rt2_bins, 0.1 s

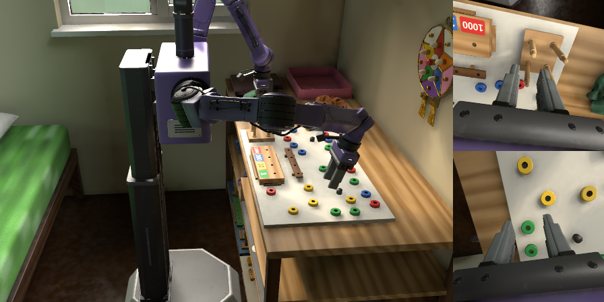R 504 -270 138, -29 -1 -96, -3 100 0, 44. L 340 248 176, 0 0 -100, -3 100 0, 28. Base. Camera 102 -1481 920, 5 88 -48, 100 -6 0

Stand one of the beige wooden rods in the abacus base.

0 133 126 114 127 131 128 137 126 129 124 128 128 128 178 128 128 128
